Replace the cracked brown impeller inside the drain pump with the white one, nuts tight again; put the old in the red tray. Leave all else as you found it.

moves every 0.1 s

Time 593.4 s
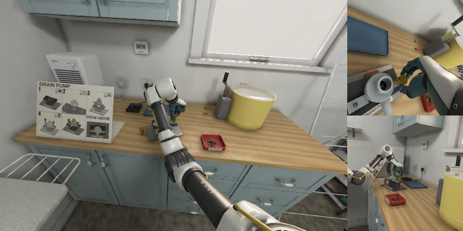C533 R512595400499600500563501578020t513528624i524564625m506563625r490540560l479540554e516596320 E468528

R499497500501505499500t501497500i500503500m501502500
R499498499500470499500t502496500i500505500m500504500
R500498499500446500500i500503500
R501498498500438500500
R500497498501437500500m500503500r500500502l500500501
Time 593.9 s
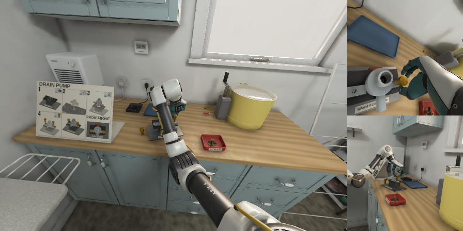C533 R512595400500600500522500598029t514524624i524568625m506567625r490540562l479540556e523601320 E468528

R499497498500438500500i500501500l500500502
R499498499500438500500t501505500i500497501m500495500r500500504l500499504
R500498499500439500500m500495500
R500498498500443501500m500495500
R500497498500457502500t501500500i500497500m500499500
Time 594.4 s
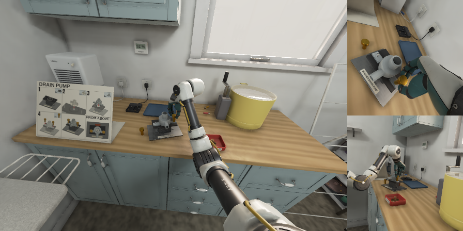C533 R511596400502600500429501570023t515526624i524566626m506564625r490540566l478539560e544598326 E468528

R499497498500473502500t500507499i499496499m500497499r500501499l501500499
R499497498500487501500t501514496i499493497m500494497r500500497l501500497
Rt501519494i499492497m499492496
Rr500500497l501500497
R500497499i499491498m500491497r500500497l501501497
